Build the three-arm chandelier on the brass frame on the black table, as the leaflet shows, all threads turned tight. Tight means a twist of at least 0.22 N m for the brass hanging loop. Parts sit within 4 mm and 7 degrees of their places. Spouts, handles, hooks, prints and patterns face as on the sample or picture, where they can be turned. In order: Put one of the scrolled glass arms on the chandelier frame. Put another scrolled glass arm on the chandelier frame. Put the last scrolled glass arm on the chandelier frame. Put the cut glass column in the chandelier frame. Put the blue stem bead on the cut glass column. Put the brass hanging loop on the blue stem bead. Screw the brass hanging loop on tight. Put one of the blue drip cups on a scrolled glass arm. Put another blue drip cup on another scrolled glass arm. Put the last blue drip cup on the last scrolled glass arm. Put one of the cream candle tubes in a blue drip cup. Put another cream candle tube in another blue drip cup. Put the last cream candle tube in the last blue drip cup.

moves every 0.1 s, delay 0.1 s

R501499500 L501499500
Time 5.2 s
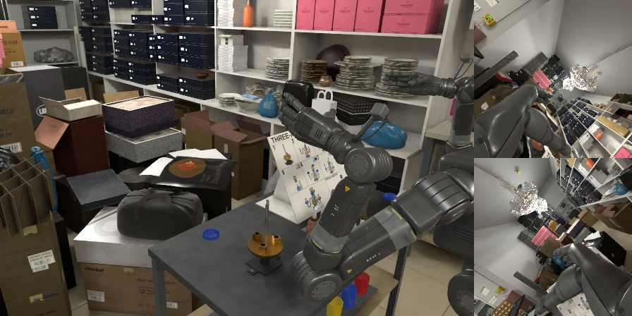C521 R637543561405496468468495595096t515488623i521606624m504606625r487607622l472604602e709623563 L542544462506484599596527498096t515512623i521394624m504394625r487393622l472396602e546635422

B499503500
B496509500
B491518500
B487528500
B483537500
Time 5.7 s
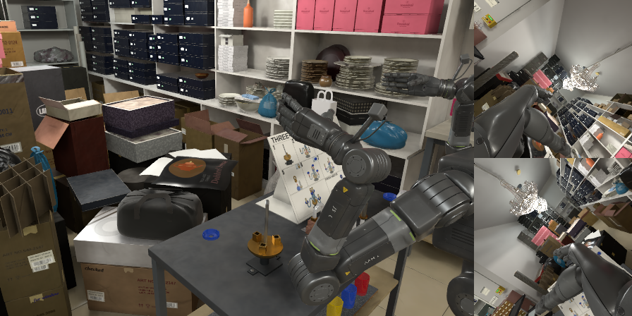C521 R634543556405496468468495595096t515488623i521606624m504606625r487607622l472604602e705623557 L539544457506484599596527498096t515512623i521394624m504394625r487393622l472396602e541635416

B480544499
B477551499
B475556499
B473559500
B472562500
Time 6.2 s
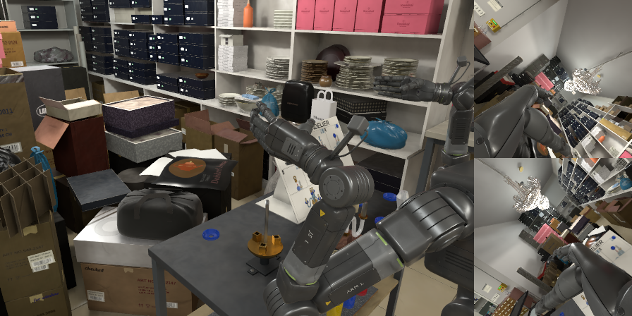C521 R613543527405496468468495595096t515488623i521606624m504606625r487607622l472604602e687623532 L518544428506484599596527498096t515512623i521394624m504394625r487393622l472396602e523635391

B472562500
B472561499
B473560499
B474557500
B477551500
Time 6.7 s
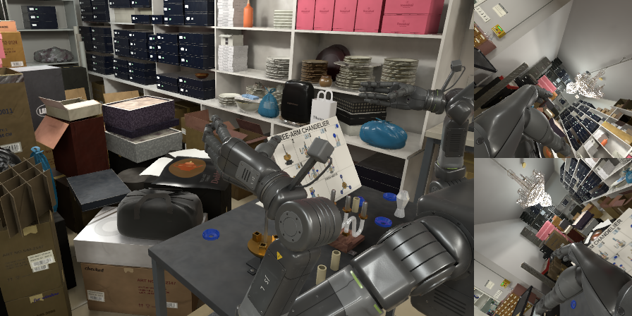C521 R594543500405497468468495595096t515488623i521606624m504606625r487607622l472604602e666623502 L499544402507484598596526498096t515512623i521394624m504394625r487393622l472396602e502635362

B480544500
B483538500
B486530500
B490520499
B495511500
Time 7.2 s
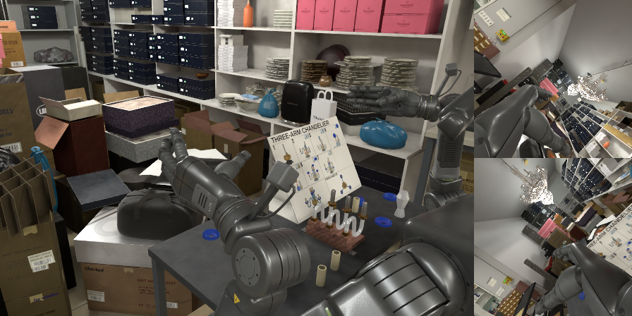C521 R582543483405497468469495595096t515488623i521606624m504606625r487607622l472604602e655623486 L486544385507484598596526498096t515512623i521394624m504394625r487393622l472396602e490635346

hold
hold
hold
hold
hold
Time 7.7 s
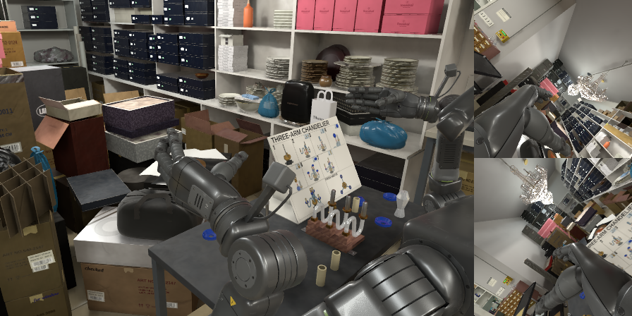C521 R582543484405496468469495595096t515488623i521606624m504606625r487607622l472604602e654623485 L486544385507484599596527498096t515512623i521394624m504394625r487393622l472396602e490635345

hold
hold
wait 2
Rr500499500
Ri501500500m501500500r500482501l500495503
Ri502500500r501452490l503467506
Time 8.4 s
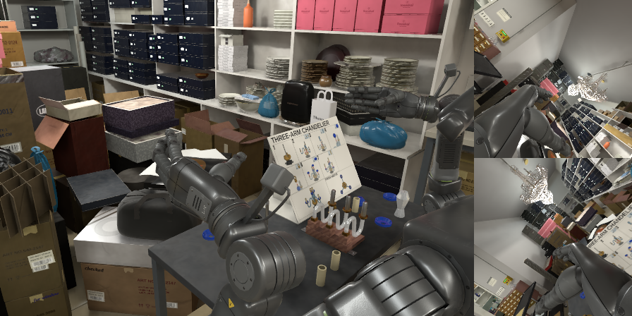C521 R582543483405497468468495595096t515488623i521606624m504606625r487602622l472603603e653623485 L486544384507484598596527498096t515512623i521394624m504394625r487393622l472396602e490635345

Ri502500500m502500500r502438461l507440489
Rr502457450l507443460
Rl502472455
Rr501498481
Rl500502489
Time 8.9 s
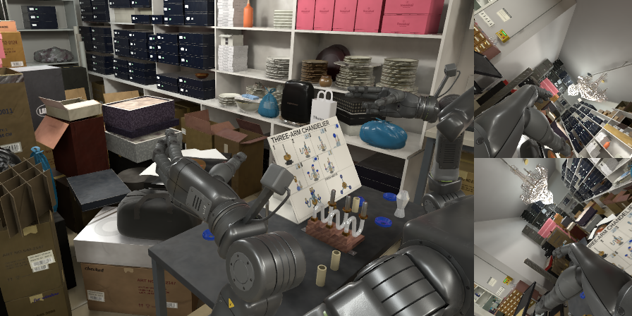C521 R582543483405497468468495595096t515488623i523606624m506606625r490540573l478538566e654623485 L486544384507484598596527498096t515512623i521394624m504394625r487393622l472396602e490635345

R501500500t500502501i500495501m500498500r500500495
R501505502503499503500t500507501i500489501m500492500
R500511505506498505500t500511501i501486501m500488500
R498517509510497507500t500513501i501488500m500488500
R497521510514496509500t500512500i500489500m500488500
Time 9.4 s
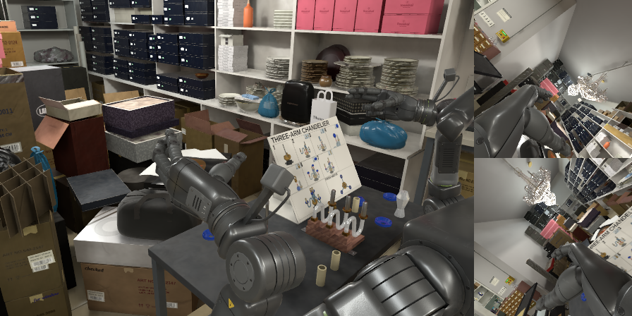C521 R581546484406494466467488594083t515497624i524592626m506596625r490540566l478539560e654631481 L486544384507484598596527498096t515512623i521394624m504394625r487393622l472396602e490635345

R497523511516496509500t500512500i500489500m500488500
R497523511517497507500t500512500i500489500m500488500
R497522512518498504500t500512500i500488500m500488500
R497521511519498502500t500511500i500488500m500488500
R497520510520498499500t500510500i500494500m500489500
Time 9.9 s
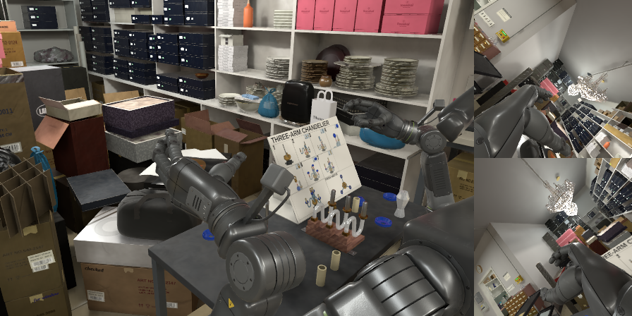C521 R579558490409495459465457583045t515516625i524574626m506578625r490540566l478539560e657645471 L486544384507484599596527498096t515512623i521394624m504394625r487393622l472396602e490635345

R497520510520499497500t500508500i500496500m500495500
R497519509519500496500t500503500m500496500
R497518509518500494500t500499500m500499500
R497517508518501492500t500504499i500496499m500496499r500500499l501500499
R497516507518501491500t500502500i500499500m500499500r500500499
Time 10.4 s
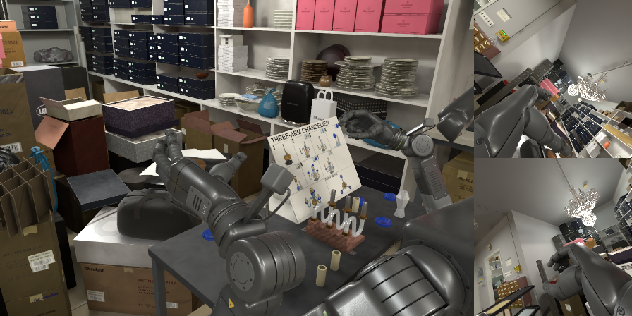C521 R577569495410516459459434564031t515523625i524568626m506569625r490540566l478539560e660644471 L486544384507484599596527498096t515512623i521394624m504394625r487393622l472396602e490635345

R497515507516502490500r501500500
R498515507515503489500i500502500r500500501
R497515507515504488500
R497514507514504487500
R497514506513504486500
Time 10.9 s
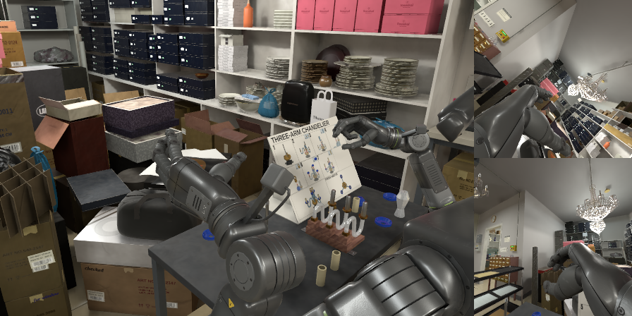C521 R575580500415546473447428544028t515525625i524568625m506568625r490540566l479539559e664639475 L486544384507484598596527498096t515512623i521394624m504394625r487393622l472396602e490635345

R498513505511505485500
R497513505511506485500e505486509
R497513505510506485500
R496513505509507484500
R496513505508507484500
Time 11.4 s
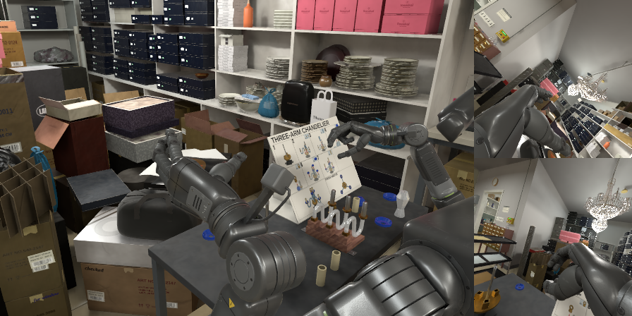C521 R573589503430571492432437537028t515525625i524568625m506568625r490540566l479539559e667631479 L486544385507484599596527498096t515512623i521394624m504394625r487393622l472396602e490635345

R496513505507508484500
R497514505507508484500
R496514504506508484500
R496516504505509483500
R496517504504509483500
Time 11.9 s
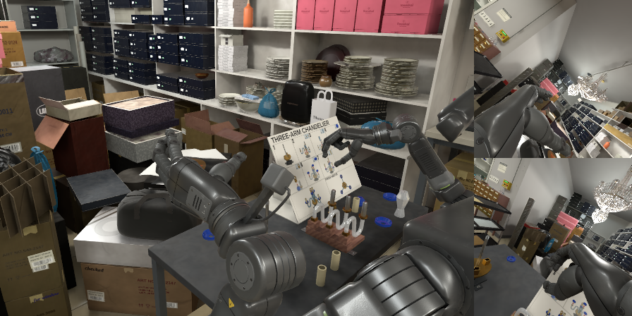C521 R571598507455589510421455542028t515525625i524568625m506568625r490540566l479539559e665623484 L486544384507484599596527498096t515512623i521394624m504394625r487393622l472396602e490635345

R496518504504509484500
R496520504503510484500
R496521504503511484500
R496523504502511484500
R496525504501510484500
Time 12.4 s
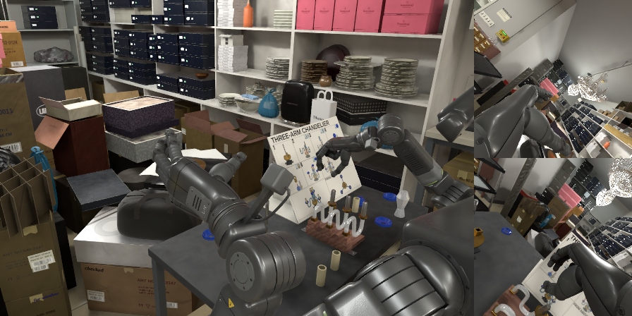C521 R570608509482596521419474553028t515525625i524568625m506568625r490540566l479539559e658618487 L486544385507484599596527498096t515512623i521394624m504394625r487393622l472396602e490635345

R496528504500511484500
R497530503500511485500
R497530502500511486500
R498528502500510488500
R499520502500507492500
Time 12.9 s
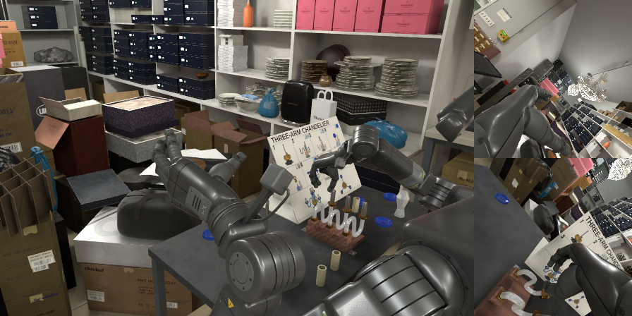C521 R569623511513597521427495568028t515525625i524568625m506568625r490540566l479539559e648617487 L486544385507484599596526498096t515512623i521394624m504394625r487393622l472396602e489635345

R500513501500504495500
R501506500
R501502499
hold
hold
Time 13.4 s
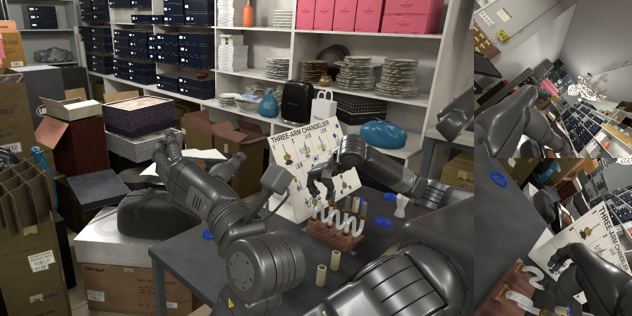C521 R569629512521596520431500572028t515525625i524568625m506568625r490540566l479539559e646618487 L486544385507484599596527498096t515512623i521394624m504394625r487393622l472396602e489635345

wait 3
R502498500
hold
R502498499
hold
hold
R502507501
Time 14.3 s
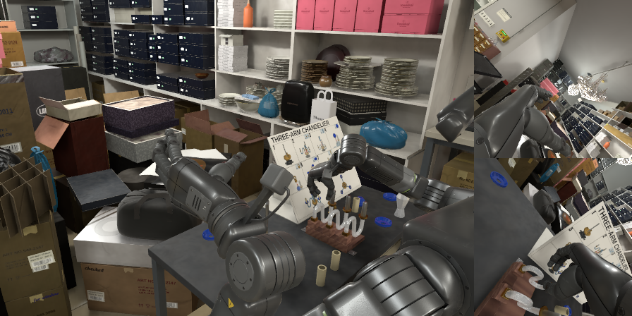C521 R569628512520596520431500572028t515525625i524568625m506568625r490540566l479539559e646618487 L486544385507484599596527498096t515512623i521394624m504394625r487393622l472396602e489635345

R504515502499500500500
R505520503
R506520504
R506518503
R505514503t500504500i500498500m500497500
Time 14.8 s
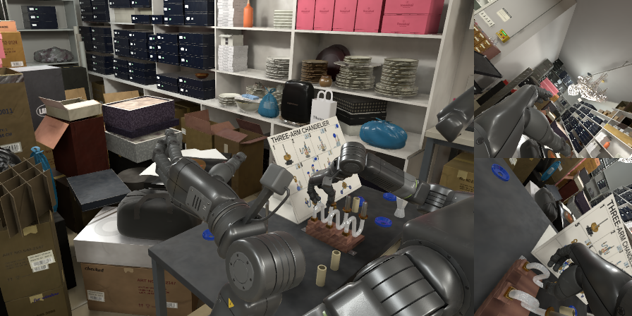C521 R571637513521596519431501572028t515525625i524568625m506568625r490540566l479539559e650623485 L486544385507484599596527498096t515512623i521394624m504394625r487393622l472396602e489635345

R503511502t500506500i500496500m500495500
R502507501t500506500i500496500m500495500
R502504500t500505500i500496500m500495500
R502501500t500505500i500496500m500495500
R502500500t500505500i500495500m500495500
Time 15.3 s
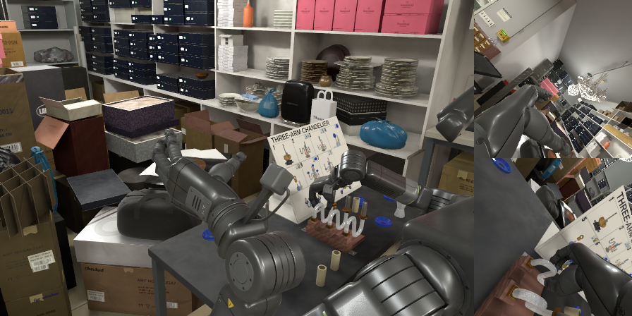C521 R572642514521596519431500572015t515532625i524563625m506561625r490540566l479539559e652624484 L486544384507484599596527498096t515512623i521394624m504394625r487393622l472396602e490635345

Rt500505500i500495500m500495500
Rt500505500i500495500m500495500
Rt499500500i500495500m500494500
Rt500503499i500499500m500498499
Rt500509497i499498499m500497498r500500498l500500499
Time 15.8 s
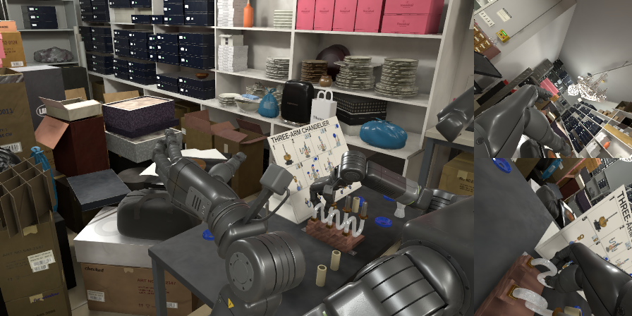C521 R572642514521596519431500572006t515535625i524557626m506555626r490540566l479539559e652624484 L486544384507484598596527498096t515512623i521394624m504394625r487393622l472396602e490635345

Rt501517495i499496498m500495497r500500497l500500497
Rt502518493i498493497m500493496r500500497
Rt502516494m500492496r500500497l501500497
Rt501516494i498492497m499491496r500500497
Rr500500497l501501498
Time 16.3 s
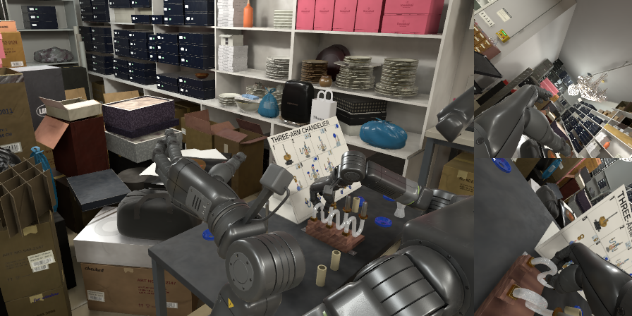C521 R572642514521596519431500572003t516538624i524558625m507556626r490540562l479539556e652625484 L486544385507484599596527498096t515512623i521394624m504394625r487393622l472396602e490635345

Rr500500497l500500498
R501498500
R501492500r500501497l500500498
R501484500
R501479499
R499478497500501500500r500501499l500501499
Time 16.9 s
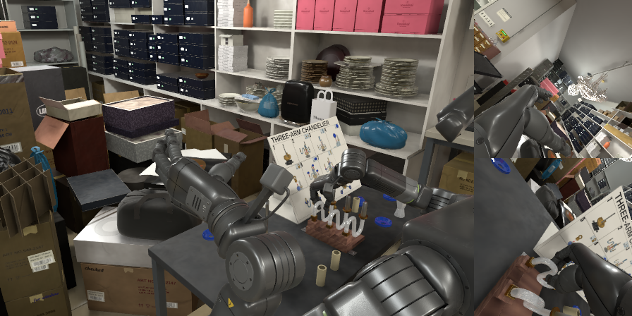C521 R572638514521596519431501572003t515538624i524558625m506555626r490541558l479540552e651622485 L486544385507484599596527498096t515512623i521394624m504394625r487393622l472396602e489635345

R493476489501503500500
R485475479501506500500
R477474468502510500500r499501499l500501499
R471475460502514499500e452475499
R466478455502516499500e456446504
